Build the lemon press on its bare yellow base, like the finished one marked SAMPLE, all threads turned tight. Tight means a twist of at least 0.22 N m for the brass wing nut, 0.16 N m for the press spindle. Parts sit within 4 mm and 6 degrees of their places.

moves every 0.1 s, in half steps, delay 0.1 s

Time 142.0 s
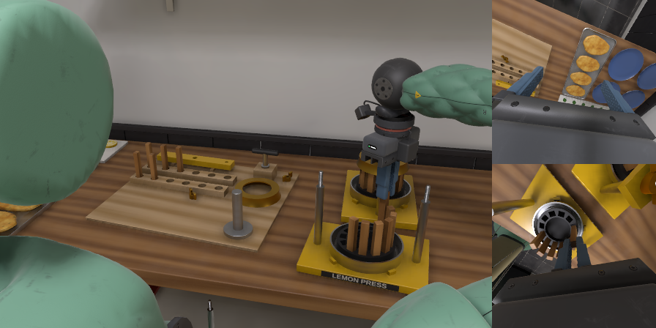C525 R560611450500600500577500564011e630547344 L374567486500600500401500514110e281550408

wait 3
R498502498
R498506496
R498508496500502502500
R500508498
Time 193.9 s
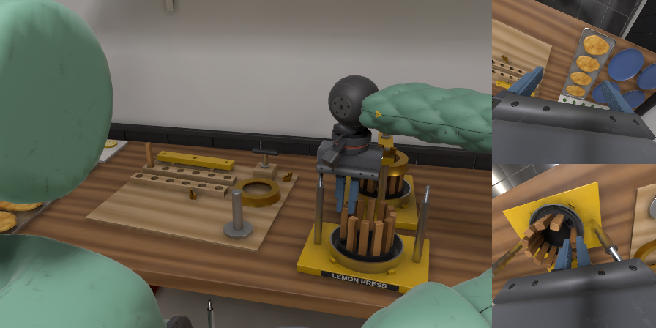C525 R542617447500600500407500536020e629557355 L373567486500600500401500514110e281550408

hold
hold
hold
hold
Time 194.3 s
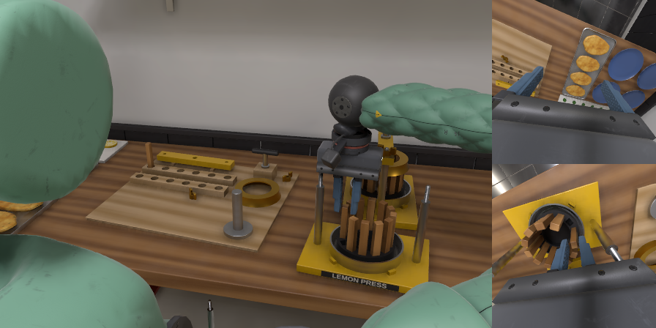C525 R542617447500600500407500536020e629557355 L373567486500600500401500514110e281550408

hold
R500472498e494486508
R500444498e492474506
R498414498
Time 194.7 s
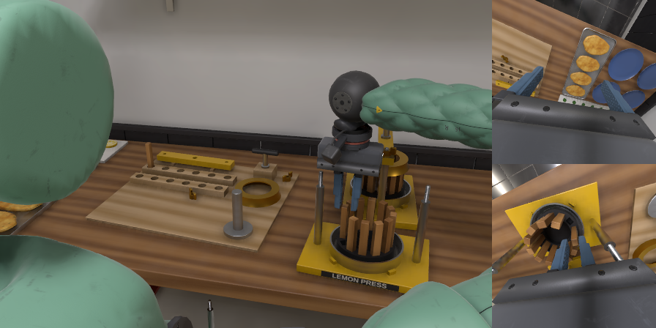C525 R542613447500600500407500536020e628556355 L374567486500600500401500514110e281550408

R492400502500500500510
R475412517
R458434534e465460558
R435464555e450458584
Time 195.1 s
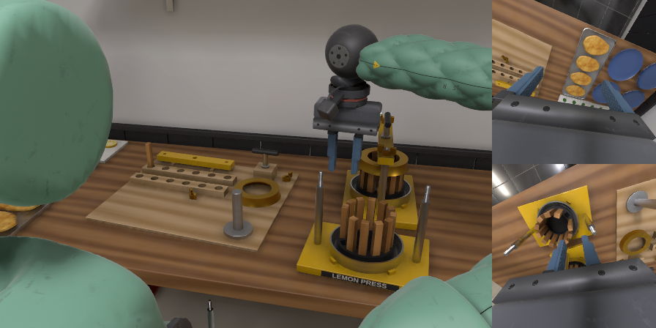C525 R537593451500600500407500536030e624546360 L373567486500600500401500514110e281550408

R419492568e439466601
R413508572e435478605
R413512572502498500500e431484603
R413514570e425490603
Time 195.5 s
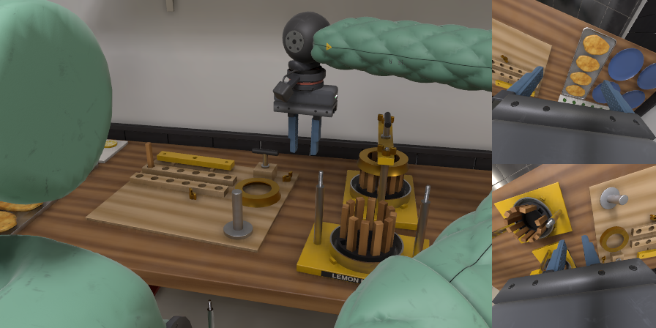C525 R520593466500600499407500536030e614541376 L373567486500600500401500514110e281550408

R415512570e421494598
R414512572e417498596
R412514574e411502596
R413514572e412508590
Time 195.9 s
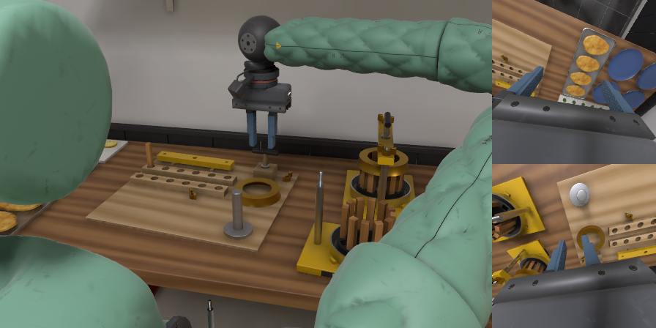C525 R498597484500600500406500535030e593537400 L373567486500600500401500514110e281550408

R412514574502498500500e406510588
R414512574e402512581
R413512572e398516579
R415510570e396520573
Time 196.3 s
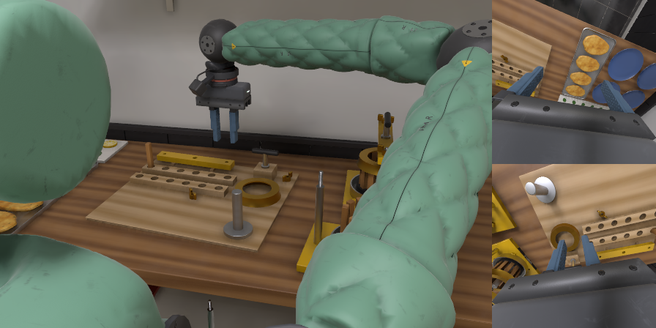C525 R480601498501600500406501535030e578538413 L373567486500600500401500514110e281550408

R414510572e391522571
R414514572e387528567
R412512574502498502500e381528562
R412512574
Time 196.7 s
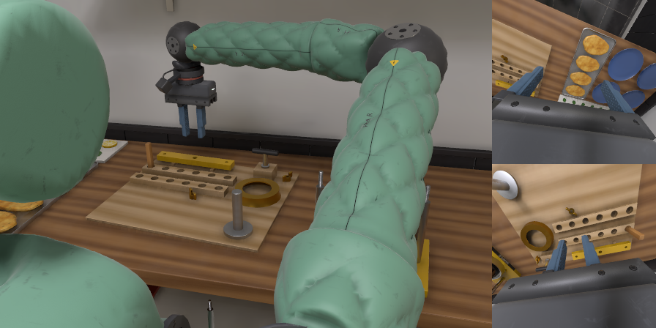C525 R458604517500600499406500534030e550542429 L373567486500600500401500514110e281550408

R414510574
R416512572
R418514572
R427514565502498500500
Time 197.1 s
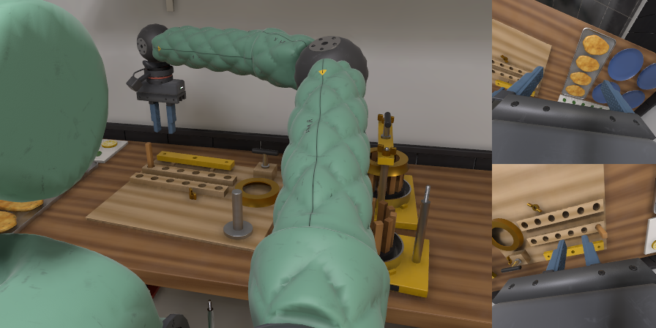C525 R438608534500600499406500534030e523548438 L373567486500600500401500514110e281549408

R439516553
R462524532
R483532515
R500526504
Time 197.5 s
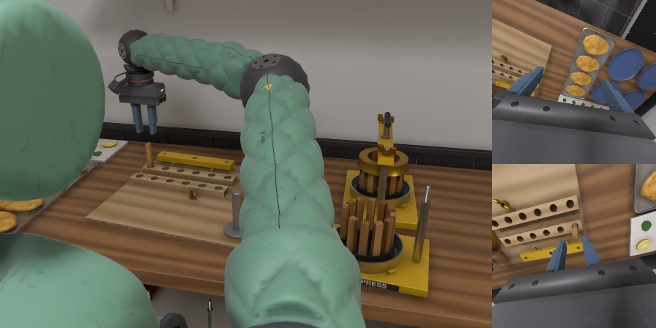C525 R428614542500600500406500533030e507555441 L373567486500600500401500514110e282549408

R504514498
R504504498
R502500498
hold
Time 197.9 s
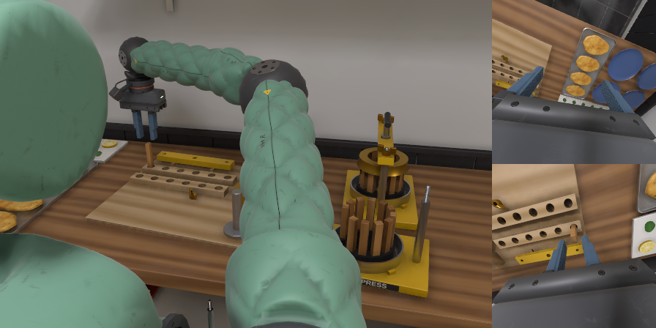C525 R428616542500600500406500533030e507556442 L373567486500600500401500514110e282549408

hold
hold
hold
hold
hold
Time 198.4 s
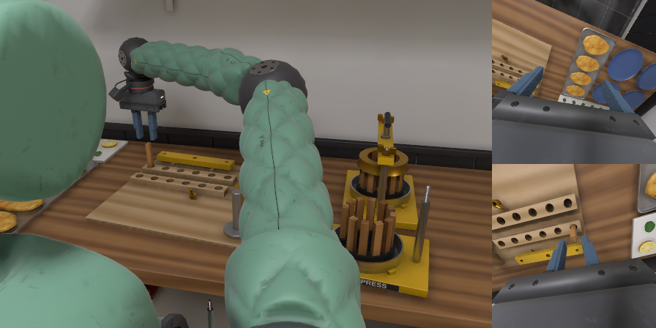C525 R428616542500600500406500533030e507556442 L373567486500600500401500514110e282549408

R504496494
hold
R504496496
hold
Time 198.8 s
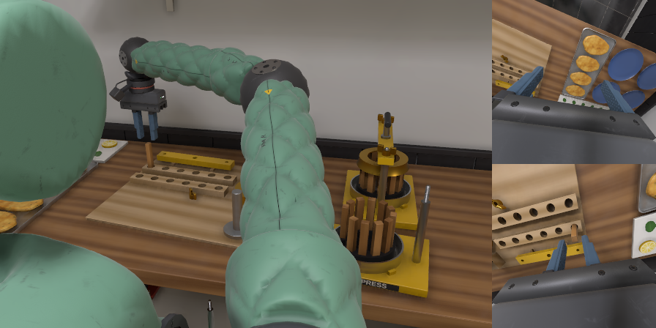C525 R428616542500600500406500533030e508556441 L373567486500600500401500514110e282549408

hold
R502512498
R502526500
R502528498
R502518498
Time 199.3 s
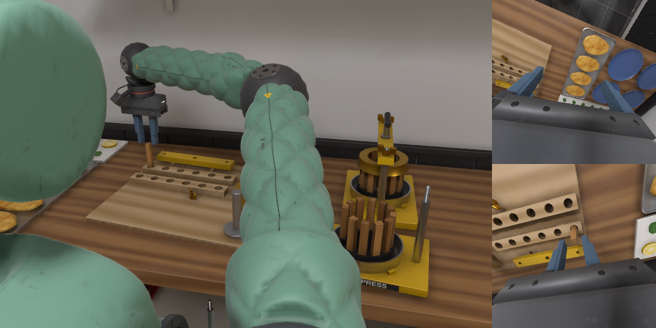C525 R428621542500600500406500533030e508559442 L373567486500600500401500514110e282549408

R502508496
R502500496
hold
R502498496500500500470
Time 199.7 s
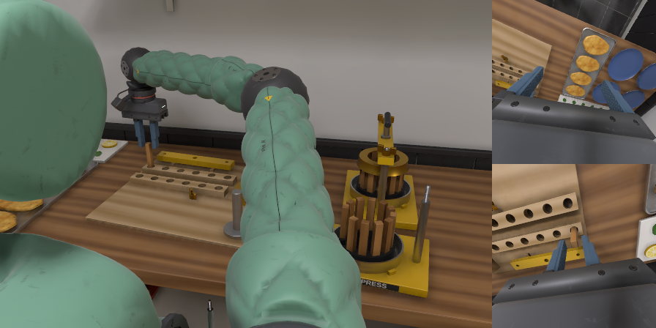C525 R428622542500600500406500533030e508560442 L373567486500600500401500514110e282549408

hold
hold
hold
hold
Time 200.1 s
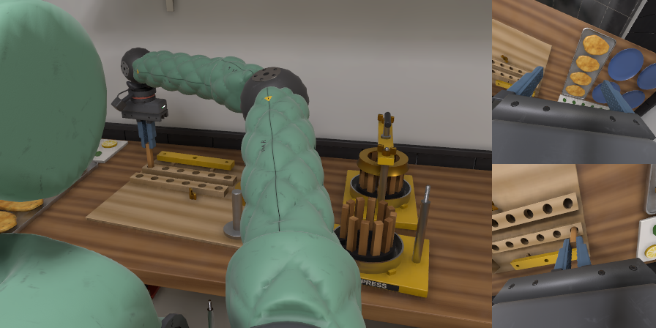C525 R428623542500600500406500533011e508560442 L373567486500600500401500514110e282549408

hold
R502470496
R508444494
R527438481500498500500e502476496
R550446468500496500500
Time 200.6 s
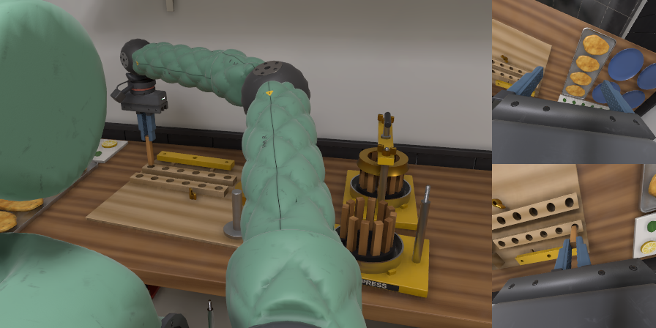C525 R431614541500600500405500532011e511554441 L373567486500600500401500514110e282549408

R576460452500492500500
R597472441500490500500
R603478435498490500500
R603476433498488500500
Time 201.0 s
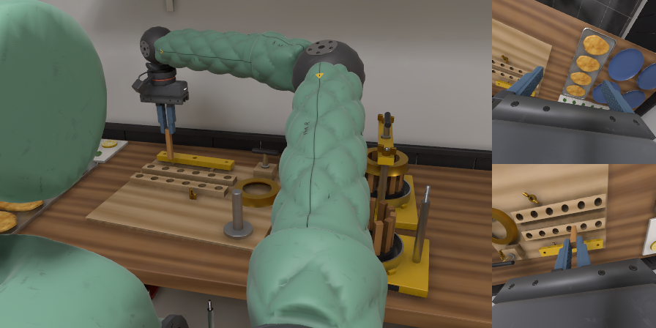C525 R447608531500600501404500527011e530548437 L374567486500600500401500514110e282549408

R603478433498488500500e602490465
R603478435498490500500e596490460
R607476433498488500500e596496456
R607478433498488500500e594502452
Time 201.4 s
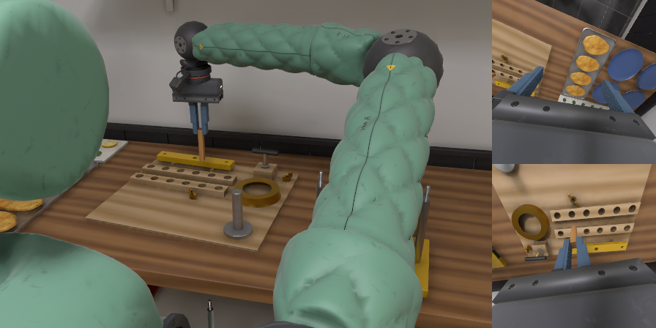C525 R472603516500600501401500517011e562542424 L373567486500600500401500514110e281550408

R607478433498488500500e591502448
R605478433498490500500e587502444
R607478433498490500500e585504440
R605476433500488500500e581506438
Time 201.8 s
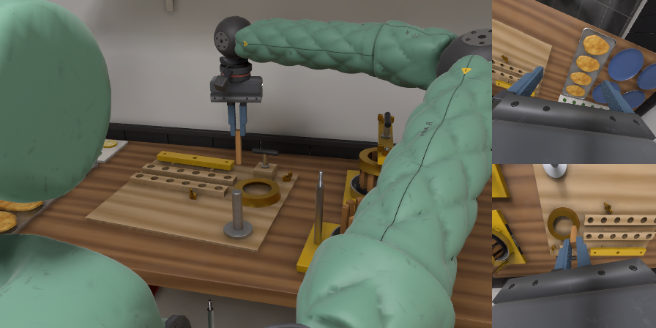C525 R492599503500600500401500510011e579541414 L373567486500600500401500514110e281550408

R605478435500488500500e577510436
R607478433498488500500e575512431
R603476431498488500500e569514431
R598478427498488500500e568516427
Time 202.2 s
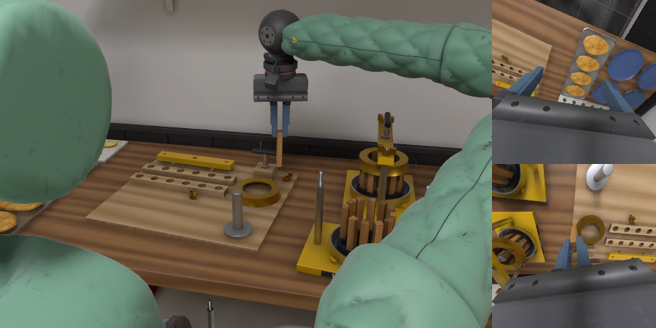C525 R518594487500600500400500500011e603542392 L373567486500600500401500514110e281550408

R588478416498490500500e564516423
R573478405500490500500e560514419
R557478395500490500500e554516420
R543480386498490500500e550518420
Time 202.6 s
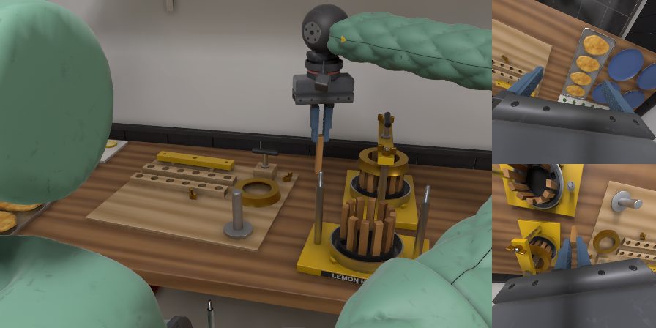C525 R535590467500600501400500492011e618545371 L373567486500600500401500514110e281550408

R531490385498490500500e544520424
R523502393498490500500e537526432
R516534415e531534447
R511568442498498500500e521540469
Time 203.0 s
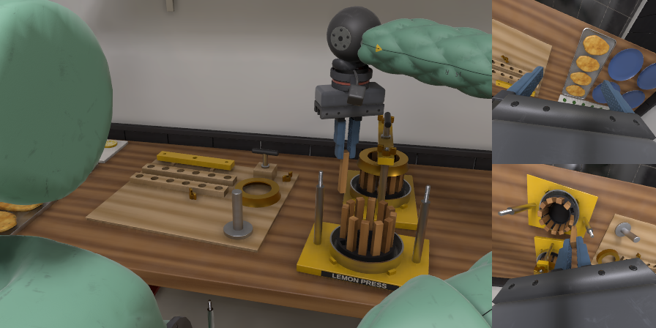C525 R540590447500600501401500485011e626548357 L373567486500600500401500514110e281550408

R503578472e510532492
R500574492e504526506
R500554498
R498530498
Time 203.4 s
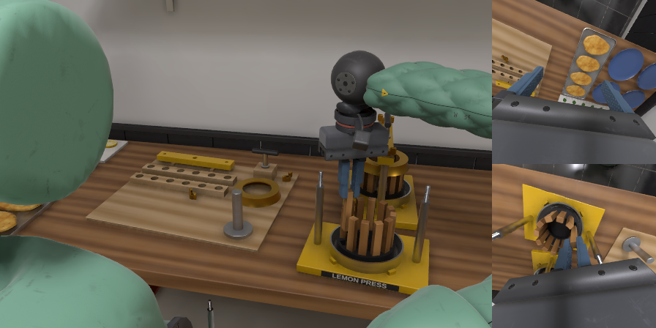C525 R541608442500600499401500485011e630557352 L374567486500600500401500514110e281550408

R498514496
R500506496
R500502498
hold
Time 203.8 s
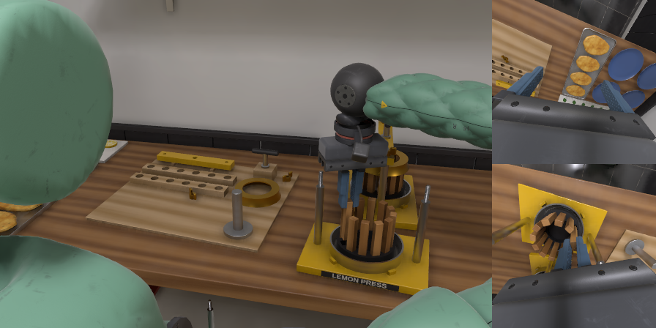C525 R541611441500600500401500485011e630558351 L374567486500600500401500514110e281550408

hold
R500498498
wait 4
R498498500
R496498500
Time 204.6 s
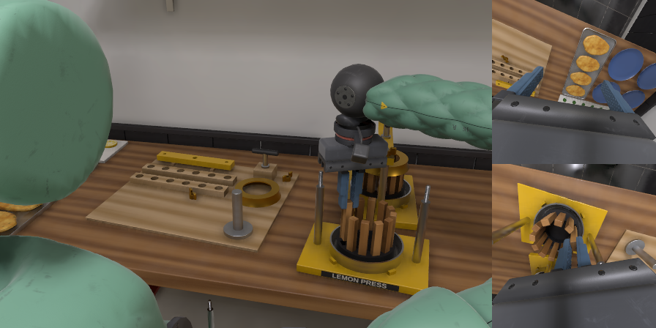C525 R541611442500600500401500485011e630558352 L373567486500600500401500514110e281550408

hold
hold
hold
R500500496
R500504496502498500500
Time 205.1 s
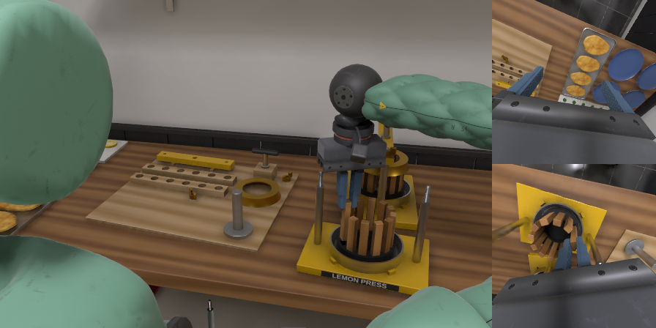C525 R541611442500600500401500485011e630558352 L373567486500600500401500514110e281550408

R500506498
R502506498
R500506498
R500508496
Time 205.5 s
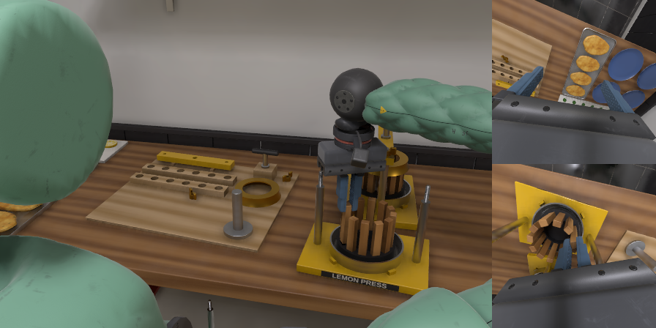C525 R541613442500600500401500484011e630559352 L373567486500600500401500514110e281550408

R500508496
R500508498
R500506498
R500506498
